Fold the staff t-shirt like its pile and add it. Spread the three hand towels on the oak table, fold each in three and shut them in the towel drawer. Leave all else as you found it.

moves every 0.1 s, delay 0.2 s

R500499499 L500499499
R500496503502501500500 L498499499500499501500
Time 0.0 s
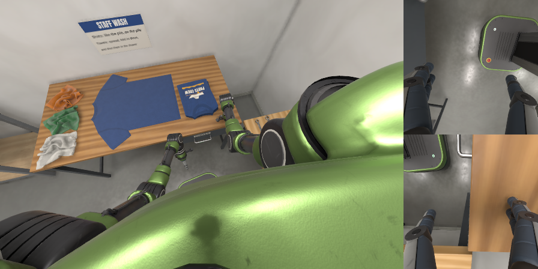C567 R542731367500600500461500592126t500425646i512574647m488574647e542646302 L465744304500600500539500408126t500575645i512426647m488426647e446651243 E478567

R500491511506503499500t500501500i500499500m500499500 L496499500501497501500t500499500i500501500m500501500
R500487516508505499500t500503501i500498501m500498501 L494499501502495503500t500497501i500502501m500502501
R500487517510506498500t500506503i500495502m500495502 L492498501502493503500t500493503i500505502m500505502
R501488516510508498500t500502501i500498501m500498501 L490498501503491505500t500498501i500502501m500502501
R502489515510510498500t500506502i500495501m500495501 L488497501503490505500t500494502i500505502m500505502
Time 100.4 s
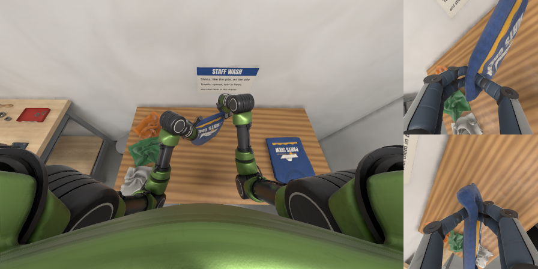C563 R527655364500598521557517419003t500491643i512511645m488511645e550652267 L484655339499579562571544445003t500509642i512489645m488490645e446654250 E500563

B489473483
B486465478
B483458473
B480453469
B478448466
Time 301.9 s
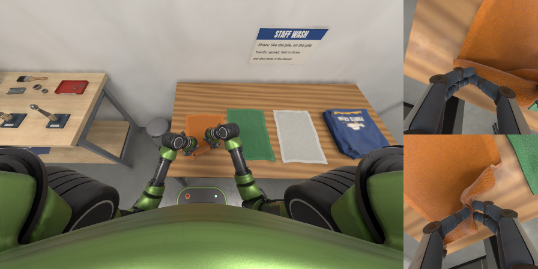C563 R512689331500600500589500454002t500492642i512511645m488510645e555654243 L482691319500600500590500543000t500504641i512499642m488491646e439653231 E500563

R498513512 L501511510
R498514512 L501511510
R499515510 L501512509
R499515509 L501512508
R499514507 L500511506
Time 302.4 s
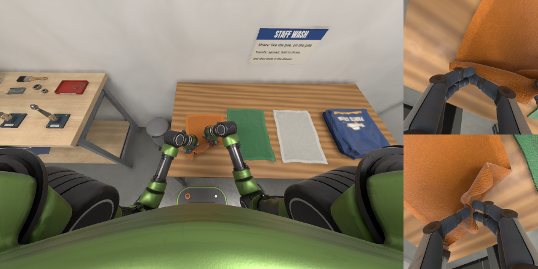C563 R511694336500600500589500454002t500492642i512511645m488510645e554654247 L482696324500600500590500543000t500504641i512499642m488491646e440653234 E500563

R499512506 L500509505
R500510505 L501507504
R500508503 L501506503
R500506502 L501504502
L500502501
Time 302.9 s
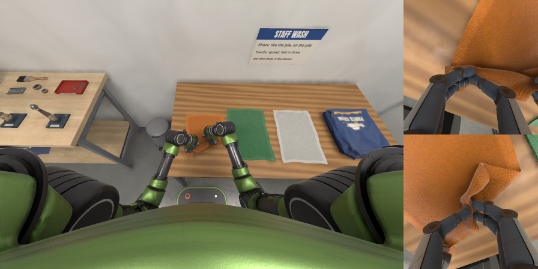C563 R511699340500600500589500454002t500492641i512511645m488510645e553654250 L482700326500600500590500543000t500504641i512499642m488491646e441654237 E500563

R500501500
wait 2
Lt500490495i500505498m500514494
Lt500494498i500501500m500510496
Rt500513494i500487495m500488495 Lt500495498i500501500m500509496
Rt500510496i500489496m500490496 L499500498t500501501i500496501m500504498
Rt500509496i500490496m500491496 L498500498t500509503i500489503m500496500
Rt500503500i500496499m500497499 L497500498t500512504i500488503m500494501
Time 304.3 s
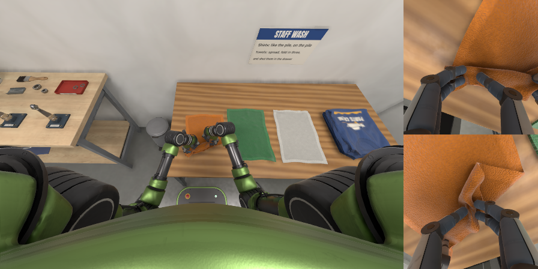C563 R511701340500600500589500454015t500484645i512516647m488516646e553654250 L481701326500600500590500543019t500519645i512483646m488483646e441653236 E500563

R503493496 L497493499t500501500
R503488495t500498500i500501500m500502500 L497487499t500502500i500498500m500498500
R503483494500501500500t500502500i500501500m500501500 L496481499500499500500
R504479494i500502500m500502500 L495477499t500502500i500497500m500498500
R505477494 L495475499m500498500
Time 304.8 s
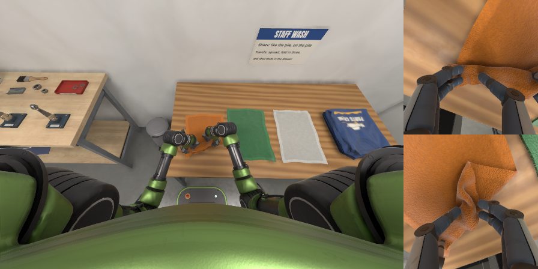C563 R513698338499600500589500454031t500474646i512521647m488521647e554654249 L480699326500600500590500543027t500523645i512479646m488479646e441653236 E500563

R507478496500502499500t500499500i500503500m500503500 L495478500500498500500t500502500i500497500m500497500
R508481498500503500500 L495483502500496500500t500502500
R510486503500505500500t500498500i500503500m500503500 L495488507500493500500t500503500i500498500m500498500
R512490509500507500500 L496491514500491500500t500502500
R514492516500509500500t500498500i500502500m500502500 L496493523500489500500t500502500i500498500m500498500
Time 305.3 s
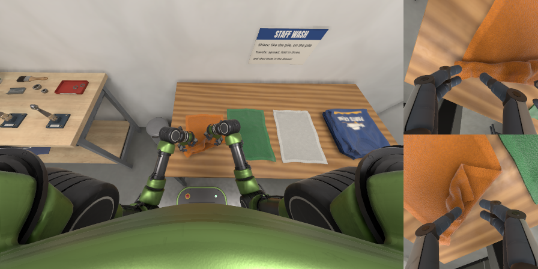C563 R515690337500600500587500451033t500475646i512524647m488524647e554654248 L478690326500600500589500546033t500525645i512475646m488475647e441653236 E500563

R515493524500510500500 L496495531500489500500
R516494530500510500500t500498500i500502500m500502500 L497496537500489500500t500502500i500498500m500497500
R517495535500510499500 L497496542500489500500m500498500
R517495538501510499500t500498500i500502500m500502500 L497496545500489500500t500502500i500498500m500498500
R516496540501510500500t500498499 L497496547500489500500
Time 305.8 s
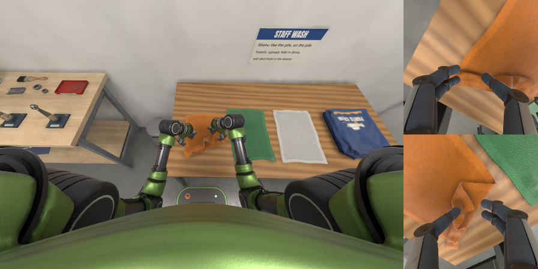C563 R521687346499600500580500441038t500472646i512527647m488527647e553654253 L476688338500600500581500559038t500528646i512473646m488473647e444654244 E500563

R514497541500509500500t500497499i500502499m500502499 L498497547501489500500t500502500i500498500m500498500
R512497540500509500500i500502500 L499497546501489500500
R510498538500509500500i500502500m500502500 L499499543501489500500t500502500i500498500m500498500
R508499535501510499500 L499500540500489501500t500501500
R506501533500509499500 L500502537500489501500
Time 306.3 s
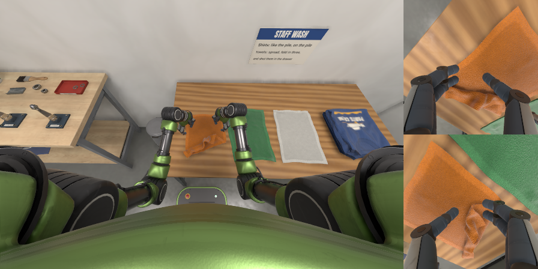C563 R527686363500600500571500430044t500469645i512529647m488529646e551652266 L475687357500600500570500571043t500531646i512471646m488470647e447653261 E500563

R505505532500509499500 L501504535500490501500
R504509531500509499500 L501508534500490501500
R504512530500509500500 L501511533500490500500
R503514528500508500500 L501512532500491500500
R502515525500507500500 L501513529500492500500
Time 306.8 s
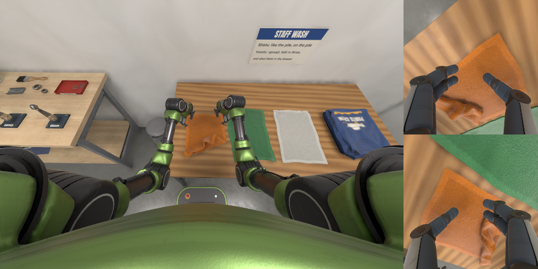C563 R529687375500600499563499422045t500468645i512530647m488530647e550648278 L475688371499600499560501580045t500531646i512469646m488469647e449649274 E500563

R501514522500507499500 L501512525500493501500
R501513519500506499500 L502511521500493501500
R501511515500505499500 L502509517500494500500
R501509512 L502507513500496500500
R500506508500503500500 L501505509500497500500
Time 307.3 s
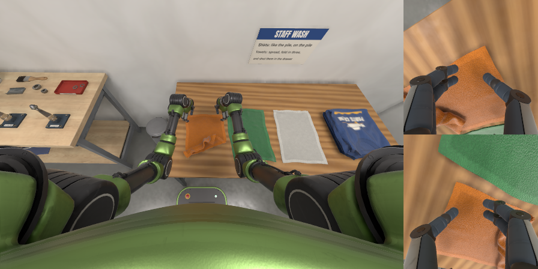C563 R530694387501600498553498415045t500468645i512530647m488530647e549645286 L475694384499600498549503587045t500531646i512469646m488469647e451645284 E500563

hold
L500501501
hold
R500499499
hold
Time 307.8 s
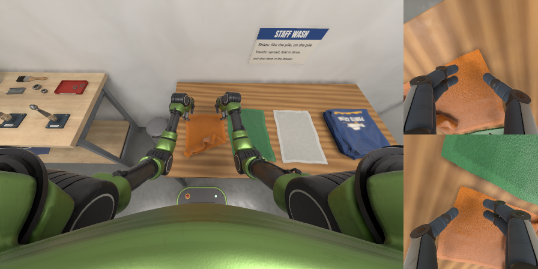C563 R530696390501600498550497414045t500468645i512530647m488530647e549643289 L476696387499600497546503589045t500531646i512469646m488469647e452643288 E500563

hold
hold
R500499500
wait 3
R500508499 L500508499
R500516499 L500516499
R500523499 L500523499
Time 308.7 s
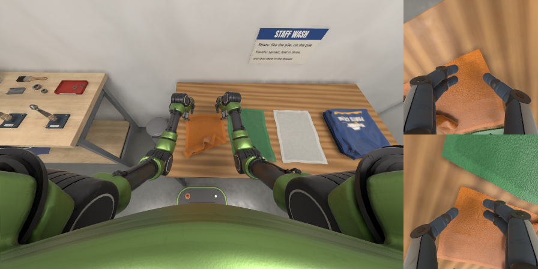C563 R530696390501600498550498414045t500468645i512530647m488530647e549643290 L476696387499600497546503589045t500531646i512469646m488469647e452643288 E500563

R500524499 L500523499
R500518499 L500518499
R500511499 L500511499
L500505499
hold
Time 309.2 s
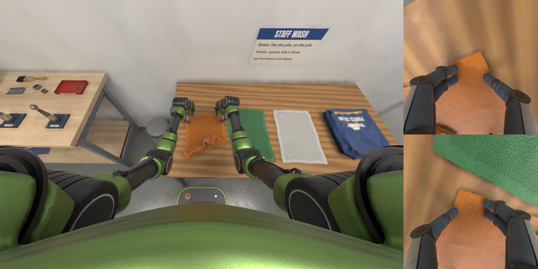C563 R530705390501600498550497414045t500469645i512530647m488530647e549643290 L476705387499600497546503589045t500531646i512469646m488469647e452643288 E500563

R500503499
hold
Rt500505499i500495499m500495499 Lt500495499i500504499m500504499
Rt500510498i500491498m500491498 Lt500489498i500508499m500509499
Rt500514496i500488497m500488497 Lt500485496i500511498m500512498
Rt500515496i500488497m500488497 Lt500485496i500512498m500512498
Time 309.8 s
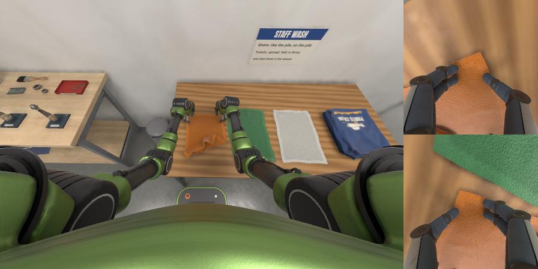C563 R530705391501600498550498414041t500471644i512529646m488529646e549643291 L476705388499600498546502589041t500529645i512471646m488471646e452643289 E500563

R500501498t500509498i500492499m500492499 Lt500491498
Rt500503501 Lt500497500i500504500
R499500499t500498502i500500501m500499501 L500500499t500502502i500499501m500500501
R499500499t500497503i500501502m500500502 Lt500508503i500495502m500495502
Rt500497502i500502502m500501502 Lt500511503i500493502m500493502
Rt500497502 Lt500510503i500493502m500492502
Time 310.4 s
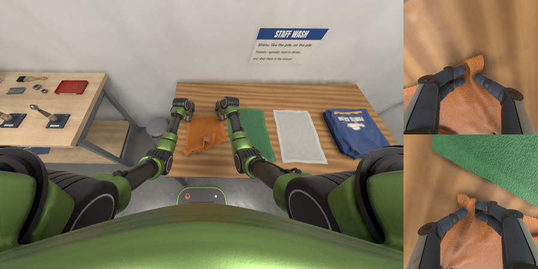C563 R530706390501600498550498414014t500485642i512516644m488517644e549643290 L476706388499600497546503589015t500515642i512483644m488483644e452643288 E500563

Ri500501501 Lt500509502i500494501m500493501
Rm500501501 Lt500505502i500497501m500497501
Rt500497501i500502501m500502501 L501502499t500503501
Rt500495501i500504501m500504501 Lt500496500i500504500m500504500
Rt500494501i500506501m500506501 Lt500492498i500507498m500507498
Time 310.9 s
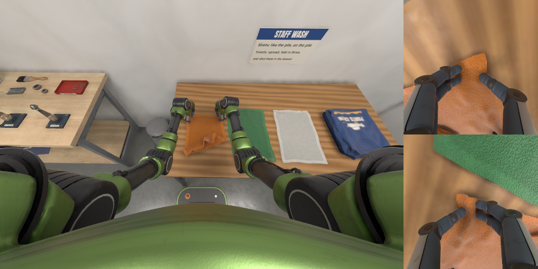C563 R530705391501600498550498414017t500483644i512517646m488517646e549643291 L476705388499600498546502589032t500524645i512476646m488475646e452643289 E500563

Rt500494501i500506501m500506501 Lt500490497i500509498m500509498
Rt500494501i500506501m500506501 Lt500493498i500506499m500506499
Rt500498501i500501501m500502501 Lt500498500i500503500
R499502498t500503500i500497500m500497500
Rt500508498i500493499m500493499 Lt500502502i500500501m500500501
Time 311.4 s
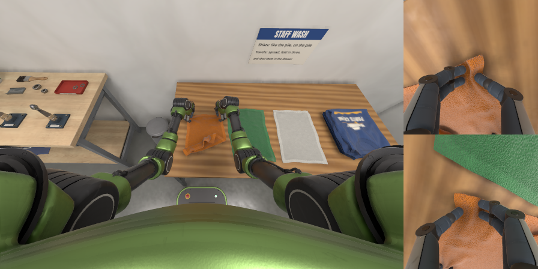C563 R530705391501600498550498414026t500478645i512521646m488521646e549643291 L476705388499600498546503589015t500515643i512483645m488483645e452643289 E500563

Rt500512496i500491497m500491497 Li500499501m500499501
Rt500507498i500494498m500494498 Lt500502502
Ri500496499 Lt500503501
Rt500500501i500499501m500499501 Li500498501m500499501
Rt500503500i500497500m500496500 Lt500503501i500499501m500500501
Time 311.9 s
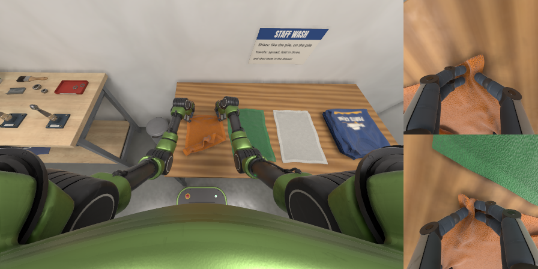C563 R530706390501600498550498414009t500487642i512513644m488514644e549643291 L476705388499600498546503589016t500516644i512483646m488483646e452643289 E500563

R499500499t500504499i500496499 L501501499m500499501
Rt500503500i500497500 Lt500498500i500502500m500501500
Rt500500501i500499501m500499501 Lt500495499i500504499m500504499
Rt500501500i500499500m500499500 Lt500491497i500507498m500507498
Ri500499500m500498500 Lt500488495i500510496m500510496
Rt500504499i500496499m500496499 Lt500486493i500513495m500513495
R499501499t500507497i500494498m500494498 L501500499t500490496i500509497m500510497
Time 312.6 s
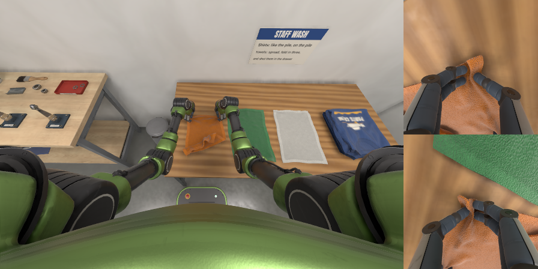C563 R529705390501600498550498414006t500489643i512512645m488512645e548643291 L476705388499600498546503589012t500514644i512485646m488485646e452643289 E500563

Rt500513494i500489496m500489496 Lt500487494i500512496m500512496
Rt500515493i500487495m500487495 Lt500485493i500512495m500512495
Rt500517491i500486494m500486494 Lt500484492i500513494m500513494
R499501498i500485494m500485494 L501500499i500514494m500514494
Rt500517491
hold
R499501499t500518491
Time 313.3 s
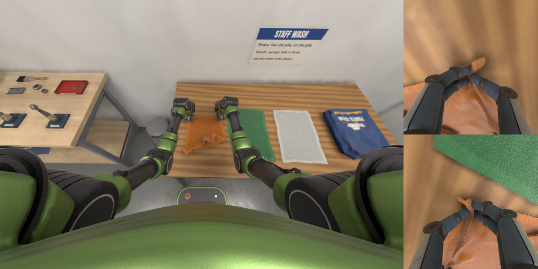C563 R529705390501600498550498414001t500491642i512509645m488509644e548643291 L477705388499600497546503589000t500507642i512491644m488491644e452643289 E500563

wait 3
Ri500485493
hold
hold
R499495497501500500500 L500494498501500500500
R499488495502500500500 L500488497502501500500
R499480492503500500500 L500479496503501500500t500483491
R499472490504499501500 L500471494504502499500
R499465487504499501500 L500464491505502499500
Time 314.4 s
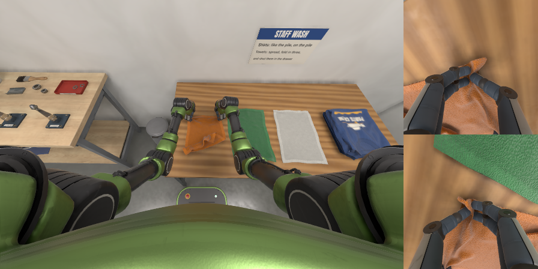C563 R529704389501600499550499414001t500491643i512509645m488509644e548643289 L477703387499600499547502588000t500507642i512492644m488491644e452643287 E500563

R499459485505499501500 L500458488505503499500
R499455481505499500500 L499455484505503500500
R499453478505498500500 L499452482505504500500
R499452475504496500500 L499452477504505500500
R499452473504495500500 L499452474504505500500
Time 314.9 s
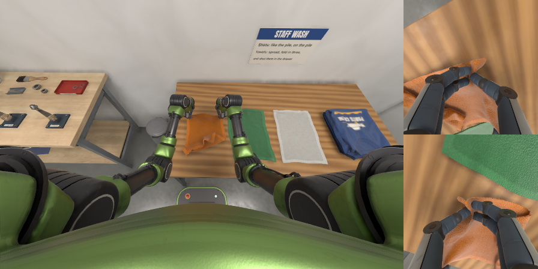C563 R529688384500600506551505414001t500491643i512509645m488509644e549647282 L477688383500600506550495587000t500507642i512492644m488491644e451646282 E500563

R499452470504495499500 L499453470504505501500
R498453468504495499500 L498454468504505501500
R498455466504495499500 L498455465504505501500
R498456465504495500500 L498456464503505500500
R499458464504495500500 L498458463503505500500
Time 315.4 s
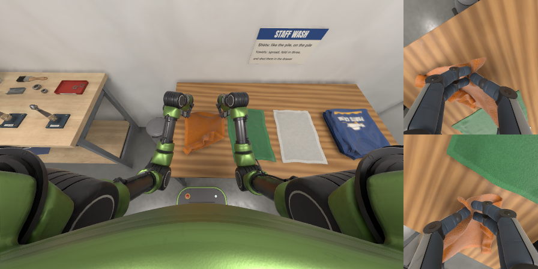C563 R528669373500599512557510418001t500491643i512509645m488509644e550650274 L476668372500599512556490582000t500507642i512492644m488491644e450649274 E500563

R499459464503495499500 L498460463504505501500
R499461462503495499500 L498461462504505501500
R499462461504495499500 L499463461504505501500
R499465460504495499500m500486494 L499465460503505501500
R499468461504495499500 L499468461503505501500
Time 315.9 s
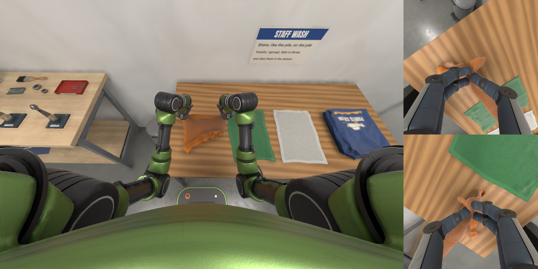C563 R528651358500598518563515423001t500491643i512509645m488508644e550651268 L476651357500598518562486577000t500507642i512492644m488491644e449651267 E500563

R499473464503496499500 L499473464503504501500
R500478468502496499500t500519490 L499477469503503501500
R500482474502497499500 L499483474502503501500
R500487480 L499487480
R499492487 L500492487
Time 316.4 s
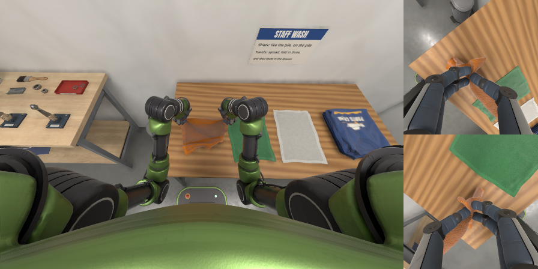C563 R528640344500597524568518428001t500491643i512509645m488508644e551653262 L476639343500597523566483573000t500507642i512492644m488491644e449652262 E500563

R499496493500499500500
R500498497
L500499499
hold
hold
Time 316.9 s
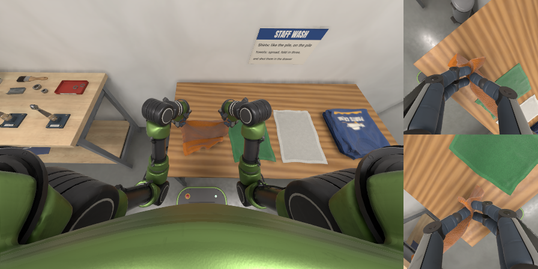C563 R528637340500597524569518430001t500491643i512509645m488508644e551653261 L476637339500597524568483572000t500507642i512492644m488491644e448652261 E500563

hold
hold
hold
hold
hold
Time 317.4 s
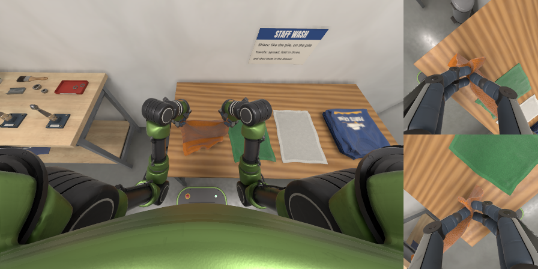C563 R528637340500597524569518430001t500491643i512509645m488508644e551653261 L476637339500597524568483572000t500507642i512492644m488491644e449652261 E500563

hold
hold
hold
hold
hold
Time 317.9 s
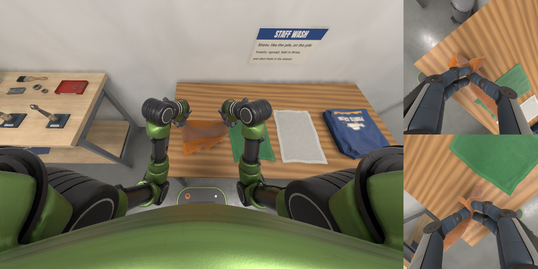C563 R528637340500597524569518430001t500491643i512509645m488508644e551653261 L476637339500597524568483572000t500507642i512492644m488491644e449652261 E500563

hold
hold
hold
hold
hold
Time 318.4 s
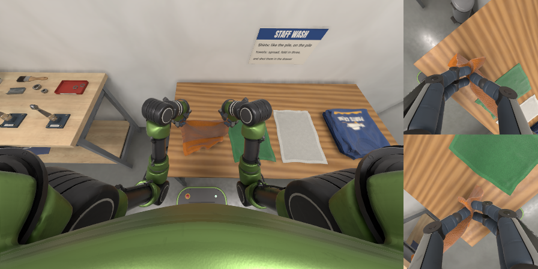C563 R528637340500597524569518430001t500491643i512509645m488508644e551653261 L476637339500597524568483572000t500507642i512492644m488491644e449652261 E500563

hold
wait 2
B499500500
B492500500
B481500500
L500498496501500500500 B468500500
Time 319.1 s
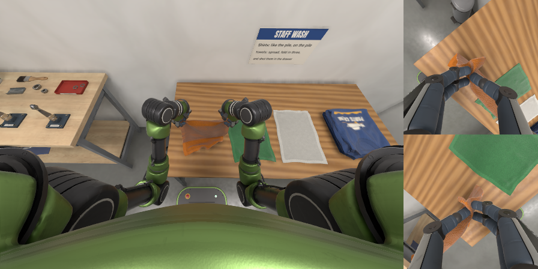C563 R528637340500597524569518430001t500491643i512509645m488508644e551653261 L476637339500597524568483572000t500507642i512492644m488491644e449652261 E500563

L500497493 B457500499
B448500499
B442500499
B438500499
B436501499
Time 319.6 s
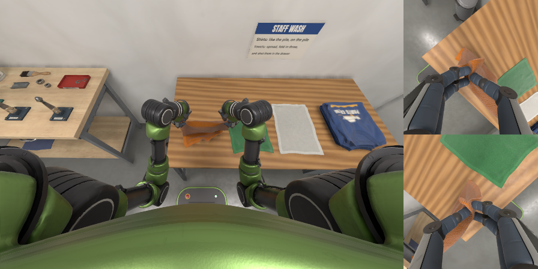C563 R528637339500597524569518430001t500491643i512509645m488508644e551653259 L476636338500597524568482572000t500507642i512492644m488491644e448652260 E500563

B435501499
B438500499
B443500499
B449500499
B458500499
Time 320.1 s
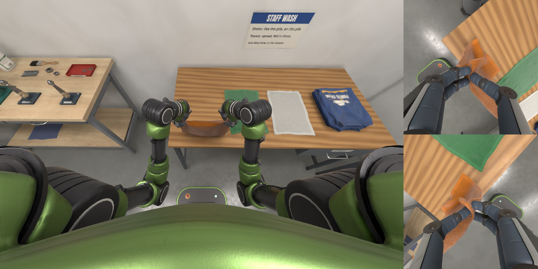C563 R528637340500597524569518430001t500491643i512509645m488508644e551653261 L476637339500597524568482572000t500507642i512492644m488491644e449653261 E500563

B469500500
B481500500
B492500500
hold
hold
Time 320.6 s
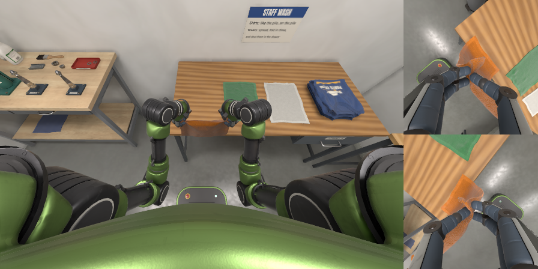C563 R528637341500597525569518430001t500491643i512509645m488508644e551653262 L476636340499597525568482572000t500507642i512492644m488491644e448653262 E500563

hold
hold
hold
hold
hold
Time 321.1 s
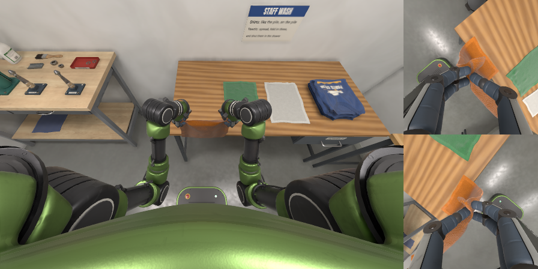C563 R528637340500597524569518430001t500491643i512509645m488508644e551653260 L476637339500597524568483572000t500507642i512492644m488491644e448652260 E500563

hold
hold
hold
hold
hold
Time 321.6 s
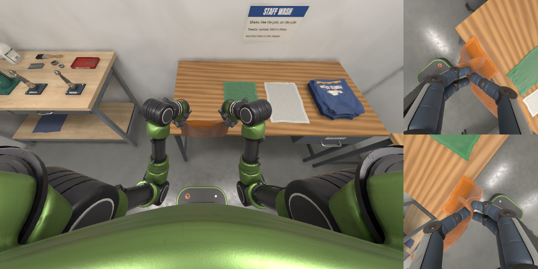C563 R528637340500597524569518430001t500491643i512509645m488508644e551653261 L476637339500597524568483572000t500507642i512492644m488491644e448652261 E500563

hold
hold
R500506493499500500500 L500506493499500500500
R500514487498499500500 L500513486498500500500
R500525479497499500500 L499524478497501500500
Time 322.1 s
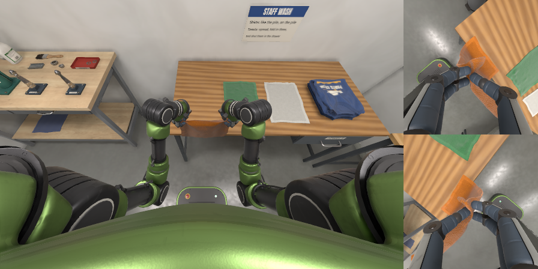C563 R528637340500597524569518430001t500491643i512509645m488508644e551653261 L476637339500597524568482572000t500507642i512492644m488491644e448652261 E500563

R499533475496498500500 L499533474496501500500
R499541478495498500500 L499541477495501500500
R498545485494499500500 L499545485494500500500
R498548494493500500500 L498548494493499500500
R498550500493500500500 L498550500493499500500
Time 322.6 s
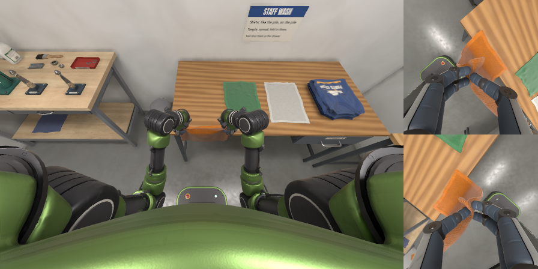C563 R528647333499598520570515430001t500491643i512509645m488508644e554654248 L476647332500598520568486572000t500507642i512492644m488491644e445654249 E500563

R498551505493501500500 L497551504493499500500
R498549507493501500500 L497549507493499500500
R499542508494501500500 L498542508494499500500
R499532508496500500500 L498533508496499500500
R499520506498500500500 L499520505498500500500
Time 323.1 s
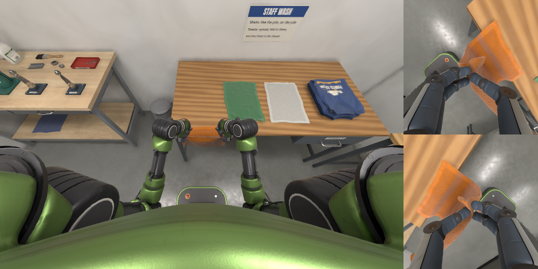C563 R527666332500599510570508429001t500491643i512509645m488508645e556654240 L475666331499599511567493574000t500507642i512492644m488491645e442654240 E500563

Rm500485493
L500503500
hold
hold
hold
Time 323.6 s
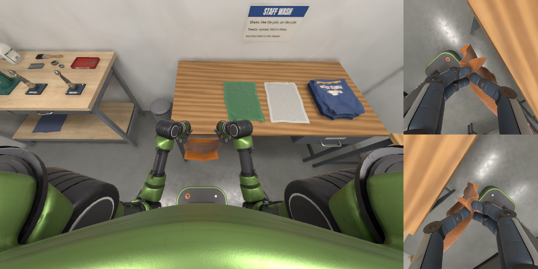C563 R526677335500600506570504428001t500491643i512509645m488508645e555654241 L474677334499600505567496574000t500507642i512492644m488491645e442654240 E500563

hold
hold
hold
R500503504500501500500 L499503504500499500500
R499508509 L499507509499499500500
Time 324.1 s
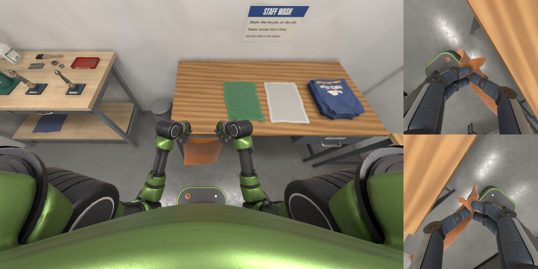C563 R526677335500600506570504428001t500491643i512509645m488508645e555654241 L474677334499600506567496574000t500507642i512492644m488491645e442654240 E500563

R499513517499502500500 L498513517499498500500
R498517523499503500500 L497517523499497500500
R498521531498504500500 L496521531499496500500
R498523536498505500500 L496523536498495499500
R499522541498505500500 L497522540498495499500
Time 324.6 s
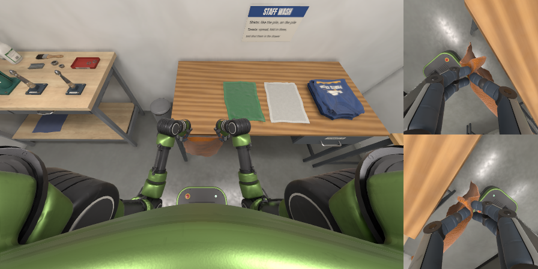C563 R526681340500600505568504427001t500491643i512509645m488508645e555654245 L474680339499600504565497576000t500507642i512492644m488491645e443654244 E500563

R499520543499505500500 L497520543499494500500
R499517545499505500500 L498517545499494500500
R500515547500506500500 L499515547500494500500
R500513548500506500500 L499513548500495500500
R501511549500506500500 L499511549500495500500m500514494
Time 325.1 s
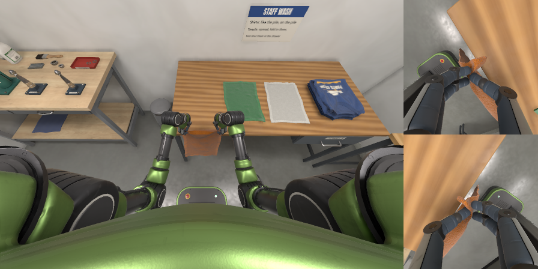C563 R525690356500600501563501422001t500491643i512509645m488508645e552653259 L472690355500600501560499580000t500507642i512492644m488491645e446653257 E500563

R501508549500505500500 L499508549500495500500
R501506549500505500500 L499506549500495500500
R500504548500504500500 L499505549500496500500
R500503547500504500500 L499503548500496500500
R500502543501503500500 L499502544501497500500
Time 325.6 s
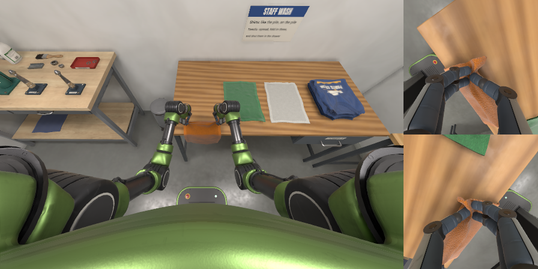C563 R525695377500600500556500417001t500491643i512509645m488508645e549649277 L472695376500600500553500585000t500507642i512492644m488492645e449649276 E500563

R500501538501503500500 L499501538501497500500
R500500530 L499500529
R500499523 L499499522501498500500
R501499513501501500500 L499498513
hold
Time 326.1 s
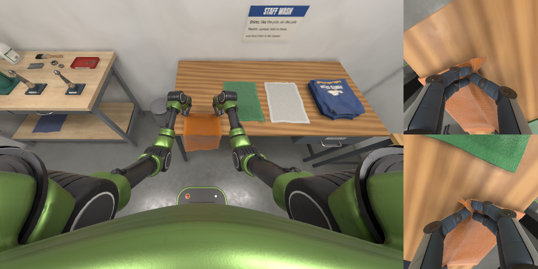C563 R525696394500600500552500415001t500491643i512509645m488508645e547641293 L471696393500600500549500587000t500507642i512492644m488492645e451641292 E500563

L500499501
hold
R500499499500500500500
R500499499i500485493
hold
